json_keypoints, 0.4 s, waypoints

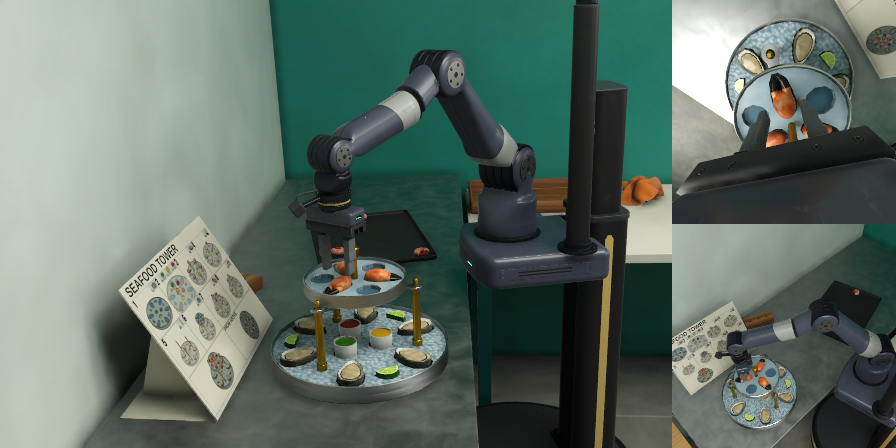R 510 370 225, 0 0 -100, 74 -67 0, 45. Base. Camera 588 1719 761, -6 -95 -32, -99 8 -7
{"arm": {"points": [510.1, 369.8, 344.6, 486.3, 392.2, 224.7, 534.5, 348.4, 224.6]}, "base": [0.0, 0.0, 0.000]}

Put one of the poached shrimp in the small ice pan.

{"arm": {"points": [489.4, 327.1, 392.0, 466.2, 350.0, 272.0, 513.2, 305.0, 271.9]}, "base": [0.1, -0.1, 0.000]}
